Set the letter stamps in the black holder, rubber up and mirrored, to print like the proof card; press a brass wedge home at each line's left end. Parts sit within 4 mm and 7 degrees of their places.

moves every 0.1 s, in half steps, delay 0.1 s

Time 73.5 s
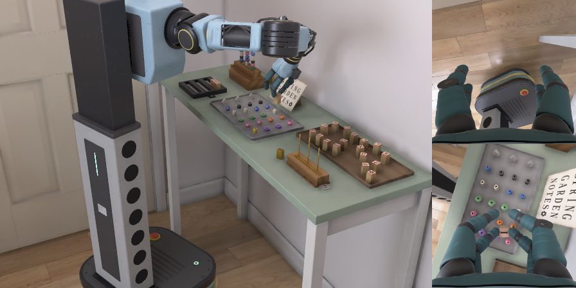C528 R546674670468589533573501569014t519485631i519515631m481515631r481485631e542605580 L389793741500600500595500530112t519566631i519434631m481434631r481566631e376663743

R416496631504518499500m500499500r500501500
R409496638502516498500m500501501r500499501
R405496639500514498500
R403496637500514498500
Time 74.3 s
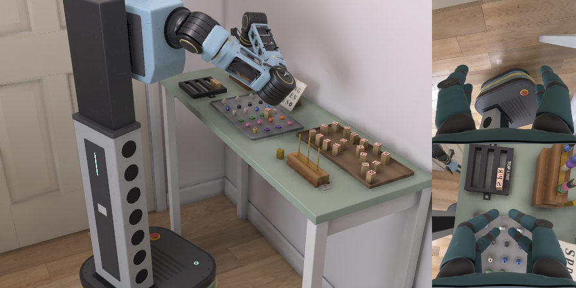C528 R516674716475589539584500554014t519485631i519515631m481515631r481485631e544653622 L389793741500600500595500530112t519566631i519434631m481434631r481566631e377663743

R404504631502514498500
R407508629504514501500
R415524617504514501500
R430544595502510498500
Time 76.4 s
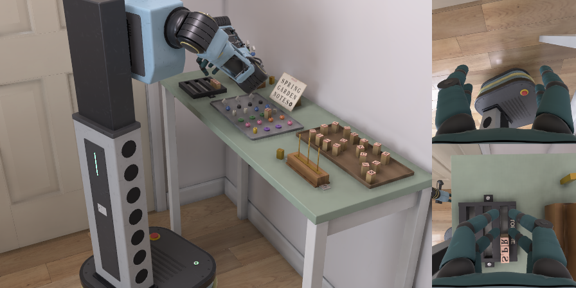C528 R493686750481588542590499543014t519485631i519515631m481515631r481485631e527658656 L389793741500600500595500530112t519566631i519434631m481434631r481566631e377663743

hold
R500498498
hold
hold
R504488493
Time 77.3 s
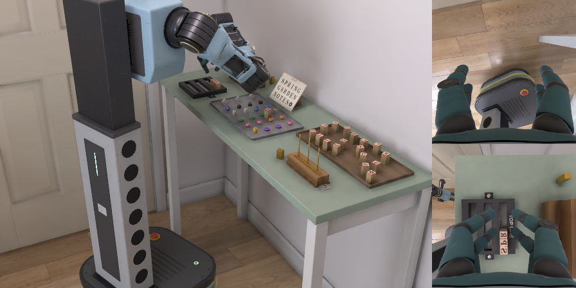C528 R495682746480588542590499544024t519480631i519520631m481520631r481480631e529658655 L389793741500600500595500530112t519566631i519434631m481434631r481566631e377663743

R575484387500492502500e558498392
R582494375500490502500
R588498370498490502500
R586500367498490500500
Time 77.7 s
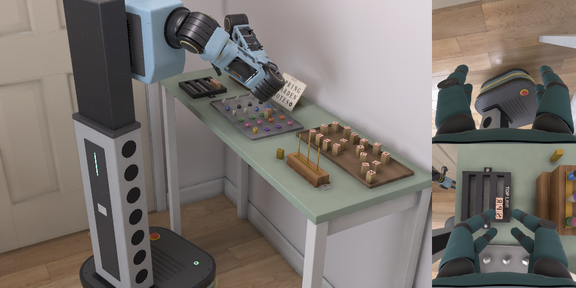C528 R508679728478588542588499548024t519480631i519520631m481520631r481480631e538657638 L389793741500600500595500530112t519566631i519434631m481434631r481566631e376663743

R588500368498490500500
R586500367498490500500
R586500365498490502500
R586502367498490502500
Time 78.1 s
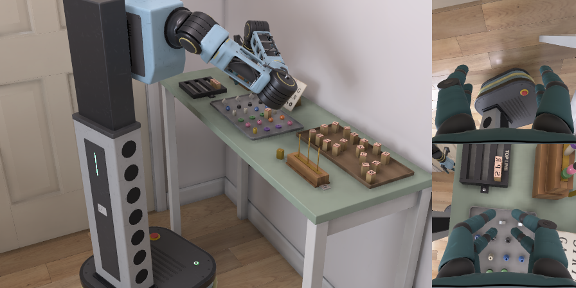C528 R523679705476588541585499553024t519480631i519520631m481520631r481480631e544652613 L389793741500600500595500530112t519566631i519434631m481434631r481566631e377663743

R586504367498490502500
R580512378498490500500
R570524394498492500500
R551536423498494500500
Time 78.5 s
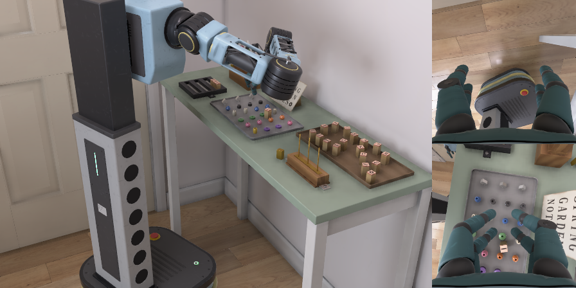C528 R537680683473588539582500557024t519480631i519520631m481520631r481480631e544634588 L389793741500600500595500530112t519566631i519434631m481434631r481566631e377663743

R533542452498496500500
R515536477
hold
R499508496
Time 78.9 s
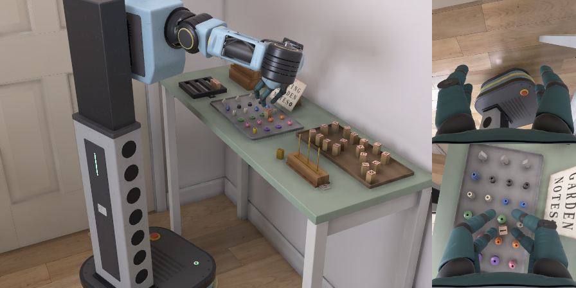C528 R543687676472588538581500559024t519480631i519520631m481520631r481480631e543622581 L389793741500600500595500530112t519566631i519434631m481434631r481566631e377663743

hold
hold
hold
hold
hold
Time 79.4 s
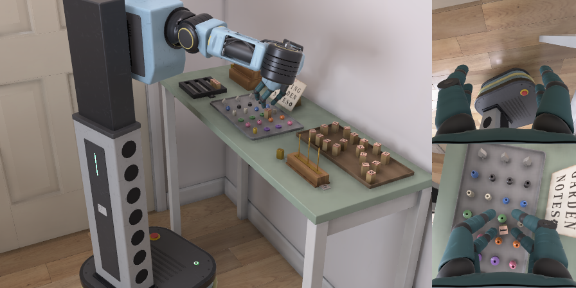C528 R542687675472588538581500559024t519480631i519520631m481520631r481480631e543622581 L389793741500600500595500530112t519566631i519434631m481434631r481566631e377663743

R498498502
hold
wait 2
R498500498500498500500
R497506497500488500500
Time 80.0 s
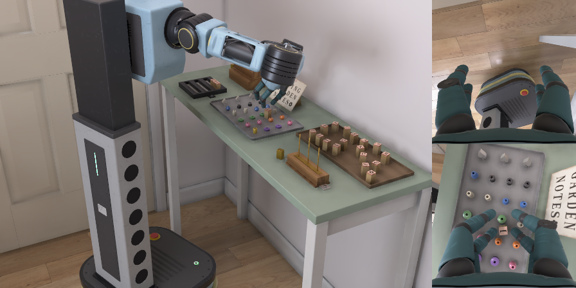C528 R542687676472588538581500559024t519480631i519520631m481520631r481480631e543623581 L389793741500600500595500530112t519566631i519434631m481434631r481566631e377663743

R495512495500478500500
R495518495500480498500
R497522495
R497522497
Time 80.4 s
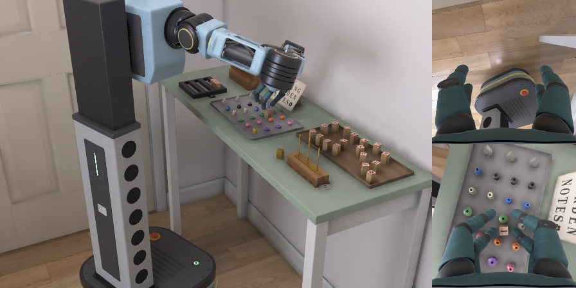C528 R542689675469588535575500566024t519480631i519520631m481520631r481480631e543626582 L389793741500600500595500530112t519566631i519434631m481434631r481566631e377663743

R498518498
hold
R498504500
hold
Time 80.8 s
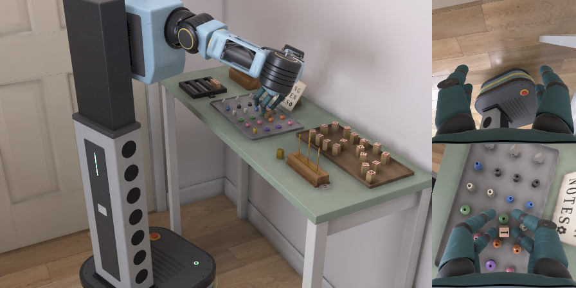C528 R542692675469588535574500567024t519480631i519520631m481520631r481480631e542628583 L389793741500600500595500530112t519566631i519434631m481434631r481566631e377663743

Rt500506500i500495500m500495500r500505500
hold
Rt500501500i500499500m500499500r500501500
Rt500506498i500490497m500490497r500510497
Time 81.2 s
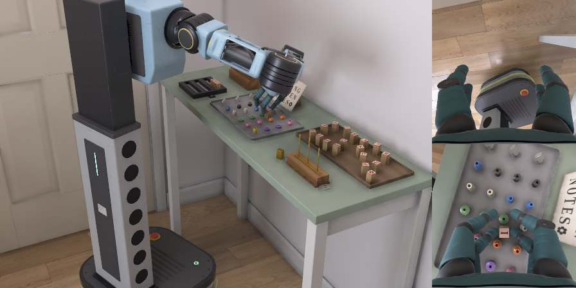C528 R542692675469588535574499567017t519484631i519517631m481517631r481483631e542629583 L389793741500600500595500530112t519566631i519434631m481434631r481566631e377663743

Rt500501500i500498500m500498500r500502500
R498492498t500501500
R498482498r500501500
R498466498m500498500r500502500
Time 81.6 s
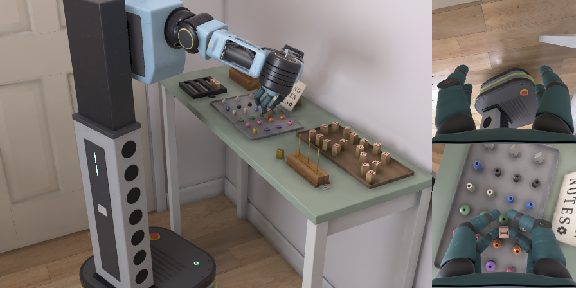C528 R542692675469588535574500567011t519486631i519513631m481516631r481484631e542628583 L389793741500600500595500530112t519566631i519434631m481434631r481566631e377663743

R500456500i500501500
R500452500m500497499r500503499
R498456500r500503499
R498470498m500497499
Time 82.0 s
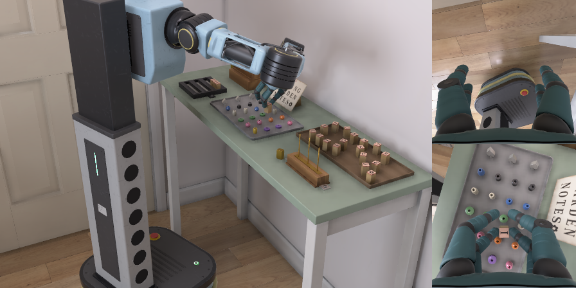C528 R542686675469588535574499567013t519485631i519514631m481516632r481484632e543624582 L389793741500600500595500530112t519566631i519434631m481434631r481566631e377663743

Rm500497499r500503499
hold
Rm500496499r500504499
hold
R498496500
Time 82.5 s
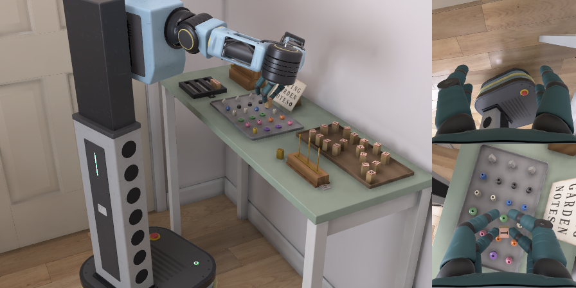C528 R542682675469588535574499567013t519485631i519514631m481516632r481484632e543622582 L389793741500600500595500530112t519566631i519434631m481434631r481566631e377663743

R492480507
R486464517500502500500
R468456546500506500500m500495498r500504498
R449458575500508500500r500505498
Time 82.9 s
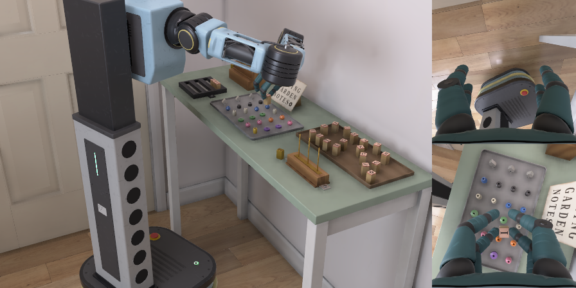C528 R540679677469588535574499567013t519485631i519514631m481516632r481484632e543623582 L389793741500600500595500530112t519566631i519434631m481434631r481566631e377663743

R428472605500512500500
R418484623500512500500
R410492634500514500500
R407494635502514498500
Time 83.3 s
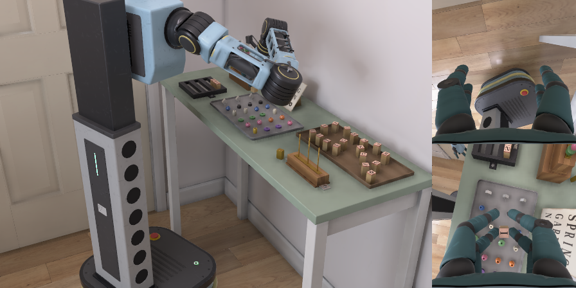C528 R529674695471589536579500562013t519485631i519514631m481515631r481485631e545642597 L389793741500600500595500530112t519566631i519434631m481434631r481566631e377663743

R408496634502516498500
R408498634502516498500m500495498r500506498
R408498632502516498500
R408500634502514498500
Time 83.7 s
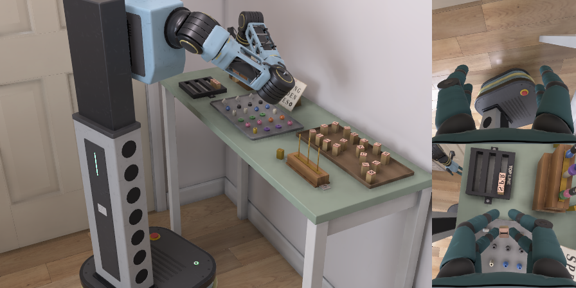C528 R514674718475589538584500555013t519485631i519514631m481515631r481485631e544654625 L389793741500600500595500530112t519566631i519434631m481434631r481566631e377663743

R410506632502514498500
R413516627502514500500m500494498
R425536609502512500500e445498594
R441554581502510500500
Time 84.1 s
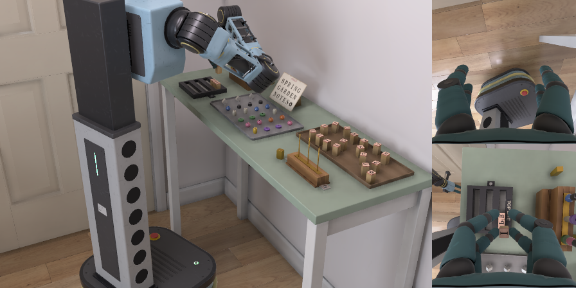C528 R498675741478589540588500548013t519485631i519514631m481515631r481485631e535655650 L389793741500600500595500530112t519566631i519434631m481434631r481566631e377663743

R465564548r500507498
R486558519m500494499
R498540502504502501500
R503522497
